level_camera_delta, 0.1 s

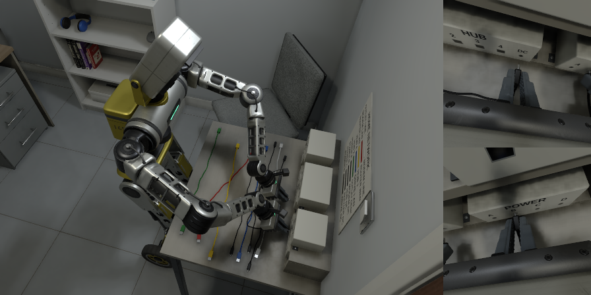R 261 1239 557, 62 76 -17, -27 0 -96, 11. L 279 1238 695, 62 76 -18, -28 0 -96, 11. Base. Camera 1285, 1 79 61, 100 -1 0

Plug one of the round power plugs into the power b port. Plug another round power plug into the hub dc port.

R512500496499500497489 L501501500500500500489
